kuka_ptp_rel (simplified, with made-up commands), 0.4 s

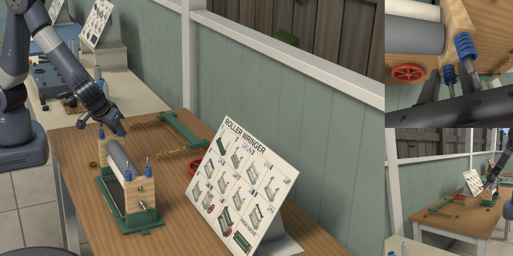R joints 48 28 111 50 45 -115, 398 -194 182, 48 28 -83, -50 87 0, 32. Torso joints 532. Base. Camera 15 -1758 898, 35 84 -41, 92 -39 -1

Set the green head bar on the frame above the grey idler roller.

PTP_REL {A1 -0.02, A2 -0.59, A3 -0.10, A4 -0.41, A5 0.42, A6 0.42}
GRIP(32.3)
